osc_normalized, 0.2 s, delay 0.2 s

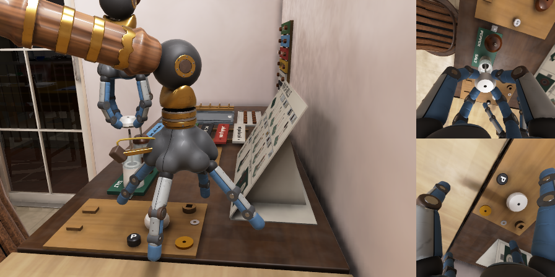R 752 -282 70, 1 0 -100, 25 97 0, 195, tips 0 -111 179, 139 0 163, 0 109 179, -143 0 161. L 565 -42 198, 0 0 -100, 50 87 0, 44, tips 0 31 179, 32 0 179, 0 -33 179, -32 0 179. Base. Camera 862 -802 390, -11 95 -30, 99 11 -1

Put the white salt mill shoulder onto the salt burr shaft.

[0.002, -0.003, -0.008, 0.000, 0.000, 0.000, -0.84, 0.000, 0.079, 0.004, 0.000, 0.000, 0.000, 0.000, -0.071, 0.001, 0.000, 0.000, 0.000, -0.001, -0.009, -0.037, 0.000, 0.000, 0.000, 0.70, 0.000, 0.000, 0.000, 0.000, 0.000, 0.000, 0.000, 0.000, 0.000, 0.000, 0.000, 0.000, 0.000, 0.000, 0.000]
